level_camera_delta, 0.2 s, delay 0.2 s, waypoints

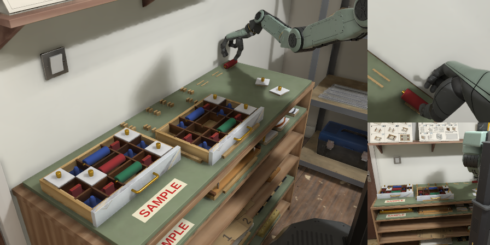R 243 701 1858, -12 99 8, -81 -14 57, 41, tips 19 26 148, 31 86 150, 8 87 150, -13 49 80. Base. Camera 777, 0 51 86, 100 1 0

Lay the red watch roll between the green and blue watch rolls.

R499503498500500500501t500499500i500500500m500500501r500500500 B500500501
